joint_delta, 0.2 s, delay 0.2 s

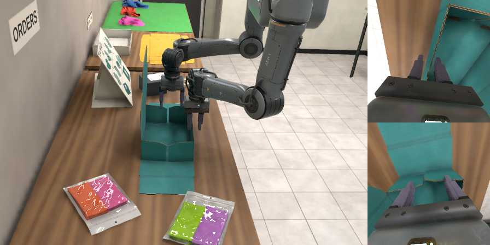R joints -8 7 7 93 -66 -82 -32, 339 -264 100, -1 -1 -100, -100 -3 2, 76. L joints 2 2 -56 86 -22 -83 -8, 244 -80 97, 1 -2 -100, 100 7 1, 30. Torso joints 646. Base. Camera 329 1256 863, -3 -87 -49, -100 0 5

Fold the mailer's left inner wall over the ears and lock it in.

R498524472494528532503499 L468591493654570513589500 B500500500
